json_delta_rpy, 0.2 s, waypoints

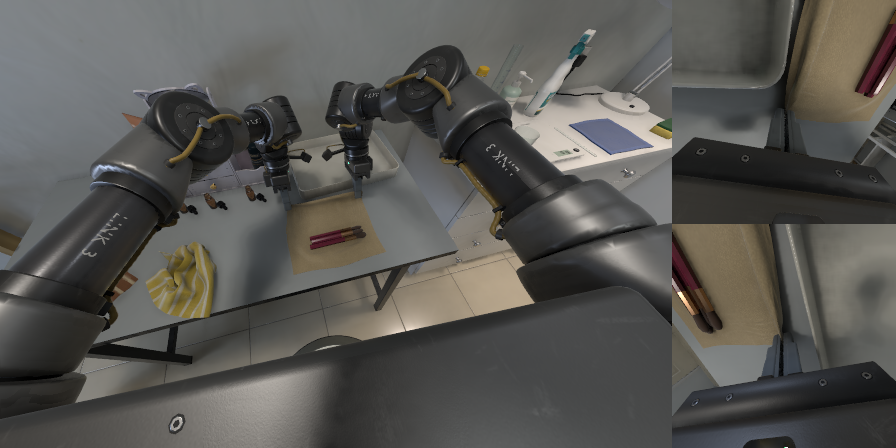R 588 -172 22, -33 -1 -94, 94 5 -33, 2. L 581 50 21, -34 -2 -94, -94 -5 34, 2. Base. Head -11 55. Camera 121 -14 558, 56 -11 -82, -19 -98 0

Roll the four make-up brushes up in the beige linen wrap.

{"right": {"position": {"x": 3.4, "y": 0.4, "z": -3.3}, "rotation": {"roll": -0.2, "pitch": 0.3, "yaw": 0.0}}, "left": {"position": {"x": 2.1, "y": -1.1, "z": -3.1}, "rotation": {"roll": 0.0, "pitch": 0.1, "yaw": 0.2}}, "base": {"forward": -0.1, "left": 0.0, "turn_left": 0.0}}
